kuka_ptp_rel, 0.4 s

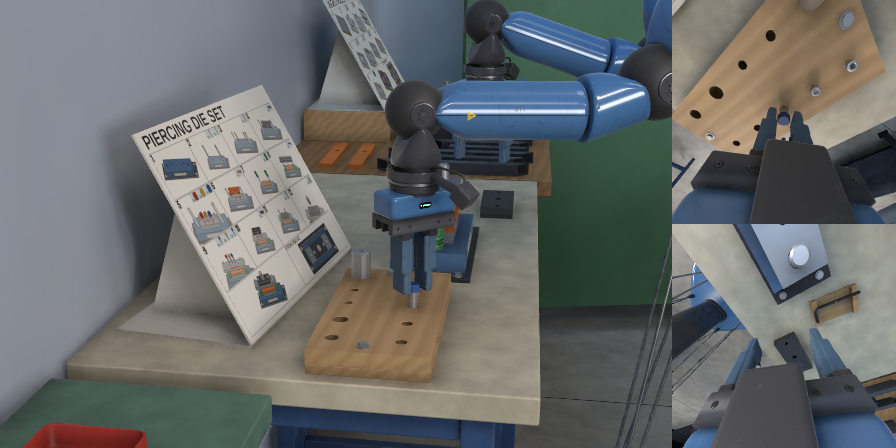R joints -10 -4 113 0 -109 -55, 400 -160 132, 0 0 -100, 90 -43 0, 70. L joints 13 18 75 0 -92 -71, 533 320 67, 0 1 -100, -85 -53 0, 23. Torso joints 835. Base. Camera 579 1573 513, 4 -96 -28, -100 -4 -1

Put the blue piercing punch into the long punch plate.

L: PTP_REL {A1 -0.05, A2 -0.14, A3 1.34, A4 0.00, A5 -1.19, A6 0.04}
L: GRIP(0.5)
